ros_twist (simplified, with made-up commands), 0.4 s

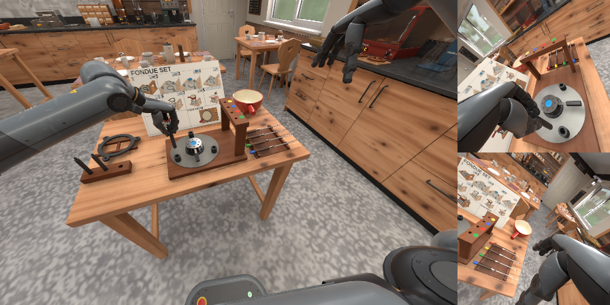R 512 -325 1160, 0 0 -100, 100 0 0, 96, tips 17 -13 122, 29 106 123, 6 107 125, -18 107 121. L 585 139 957, -1 0 -100, -73 68 1, 5, tips 17 -36 124, 25 -58 124, 6 -57 124, -14 -43 56. Base. Camera 131 -11 1286, 70 -9 -71, -13 -99 0

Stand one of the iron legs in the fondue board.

right_twist: {linear: {x: 0.000, y: 0.000, z: 0.000}, angular: {x: 0.00, y: 0.00, z: 0.00}}
right_gripper: {position: 0.096}
right_thumb: {thumb_x: 0.000, thumb_y: 0.000, thumb_z: 0.000}
right_index: {index_x: 0.000, index_y: 0.000, index_z: 0.000}
right_middle: {middle_x: 0.000, middle_y: 0.000, middle_z: 0.000}
right_ring: {ring_x: 0.000, ring_y: 0.000, ring_z: 0.000}
left_twist: {linear: {x: 0.024, y: -0.215, z: 0.009}, angular: {x: -0.01, y: 0.00, z: -0.17}}
left_gripper: {position: 0.000}
left_thumb: {thumb_x: 0.000, thumb_y: 0.000, thumb_z: 0.000}
left_index: {index_x: 0.000, index_y: 0.000, index_z: 0.000}
left_middle: {middle_x: 0.000, middle_y: 0.000, middle_z: 0.000}
left_ring: {ring_x: 0.000, ring_y: 0.000, ring_z: 0.000}
cmd_vel: {linear: {x: 0.000, y: 0.000}, angular: {z: 0.000}}
